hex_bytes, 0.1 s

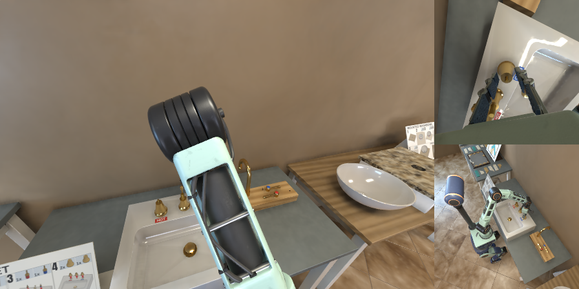R -54 562 517, 1 100 1, 80 0 -60, 46. Base. Camera 762, 0 51 86, 100 0 0

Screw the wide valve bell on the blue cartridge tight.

8017FF8087EF7F0572AB6800800800
